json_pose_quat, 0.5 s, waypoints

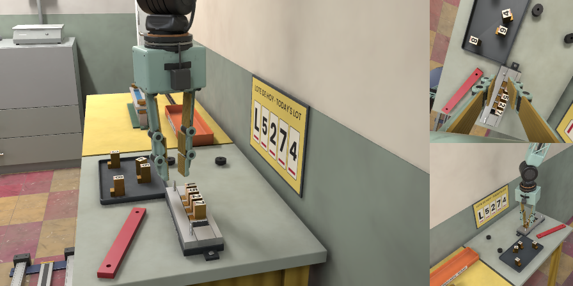R 493 -461 95, -1 0 -100, 22 -98 0, 32. Camera -301 -327 443, 90 -25 -35, -27 -96 0
{"arm": {"position": [0.493, -0.461, 0.095], "rotation": [0.001, 0.994, 0.111, -0.005], "gripper": 0.032}}

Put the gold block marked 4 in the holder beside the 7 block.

{"arm": {"position": [0.662, -0.411, 0.083], "rotation": [0.000, 0.954, 0.301, 0.002]}}
